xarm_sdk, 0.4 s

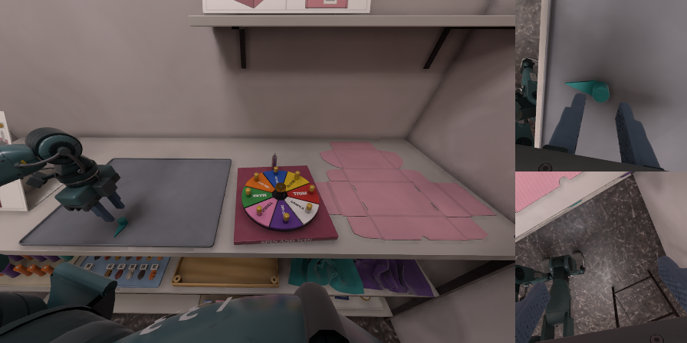R 353 -398 1052, 0 0 -100, 0 -100 0, 110. L 283 480 913, 1 0 -100, 97 23 1, 32. Base. Head 16 40. Camera 111 23 1297, 74 21 -64, 27 -96 0
right.set_servo_cartesian([352.5, -398.0, 1051.7, 180.0, 0.0, 0.0])
right.set_gripper_position(850)
left.set_servo_cartesian([283.3, 480.3, 912.9, 179.5, 0.1, 103.1])
left.set_gripper_position(247)
base.move(0.0, 0.0, 0.0)
head.move(15.8, 40.0)

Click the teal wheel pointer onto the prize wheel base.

right.set_servo_cartesian([352.6, -398.0, 1051.6, 180.0, 0.0, 0.0])
left.set_servo_cartesian([283.6, 479.5, 892.8, 179.6, 0.0, 102.7])
base.move(-0.1, 0.1, 0.0)
